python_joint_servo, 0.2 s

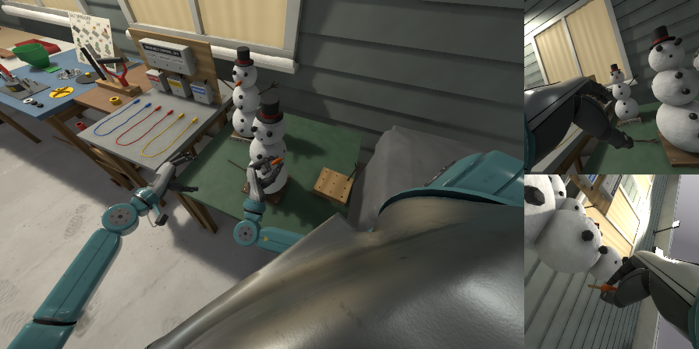R joints 1 10 -40 99 -111 -90 16, 379 -267 294, 8 -98 21, 88 17 44, 2, tips 15 34 124, 16 58 125, 7 44 63. L joints 36 22 -50 85 97 -18 -36, 522 -37 239, 16 -74 -65, -67 40 -62, 85, tips 15 3 125, 21 -97 125, 4 -96 125. Torso joints 356. Base. Head -33 54. Camera 114 -40 702, 49 -32 -81, -55 -84 0
right.servo_j([0.020, 0.171, -0.706, 1.719, -1.935, -1.577, 0.273])
right.gripper.move(0.002)
right.move_thumb(0.015, 0.034, 0.124)
right.move_index(0.016, 0.058, 0.125)
right.move_middle(0.007, 0.044, 0.063)
left.servo_j([0.624, 0.383, -0.875, 1.475, 1.701, -0.307, -0.625])
left.gripper.move(0.085)
left.move_thumb(0.015, 0.003, 0.125)
left.move_index(0.021, -0.097, 0.125)
left.move_middle(0.004, -0.096, 0.125)
torso.move(0.356)
base.move(0.000, 0.000, 0.000)
head.move(-0.577, 0.942)

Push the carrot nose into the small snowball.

right.servo_j([0.115, 0.125, -0.761, 1.578, -2.062, -1.592, 0.266])
right.gripper.move(0.000)
right.move_thumb(0.017, 0.053, 0.117)
right.move_index(0.019, 0.040, 0.118)
right.move_middle(0.006, 0.044, 0.063)
left.move_thumb(0.015, 0.003, 0.124)
left.move_index(0.021, -0.097, 0.126)
head.move(-0.575, 0.942)
